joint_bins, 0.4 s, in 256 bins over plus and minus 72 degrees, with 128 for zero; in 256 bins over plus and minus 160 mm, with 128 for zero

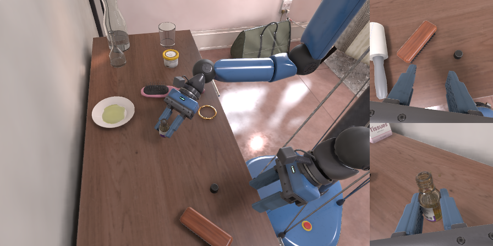R joints 26 1 92 53 -53 109, 592 -305 881, 84 30 -45, 39 -91 12, 30. L joints -26 1 113 0 -76 163, 514 4 926, 55 -26 -79, -62 -76 -18, 50. Torso joints 705. Camera 780 81 1440, -36 -52 -78, -84 54 3

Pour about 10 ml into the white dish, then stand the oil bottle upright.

120 122 114 157 142 107 0 128 128 128 128 128 128 135 128
